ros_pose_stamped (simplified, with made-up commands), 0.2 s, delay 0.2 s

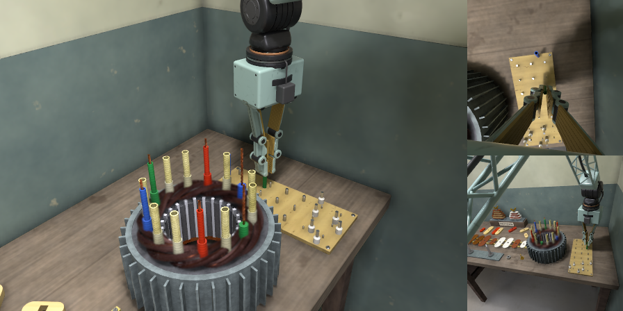R 879 -314 75, 0 0 -100, -26 -97 0, 9. Camera 467 335 565, 52 -67 -52, -79 -61 -1
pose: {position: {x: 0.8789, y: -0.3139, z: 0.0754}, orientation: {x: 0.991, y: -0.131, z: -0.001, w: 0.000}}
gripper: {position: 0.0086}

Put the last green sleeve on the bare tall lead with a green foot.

pose: {position: {x: 0.8768, y: -0.3096, z: 0.1181}, orientation: {x: 0.989, y: -0.147, z: -0.001, w: 0.000}}
